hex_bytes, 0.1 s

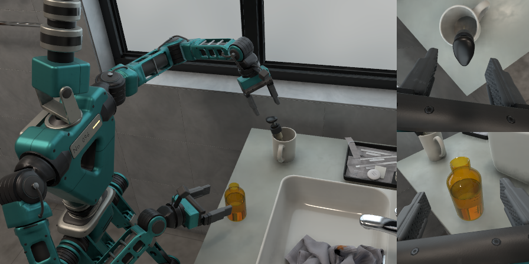R -58 955 910, 80 26 54, 56 0 -83, 94. L 122 870 1230, 32 93 -19, -92 26 -30, 65. Camera 1063, -7 61 79, 99 11 0

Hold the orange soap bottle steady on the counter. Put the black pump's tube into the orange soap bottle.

7E780181C8008008000008047FA8037F87F07D44F9
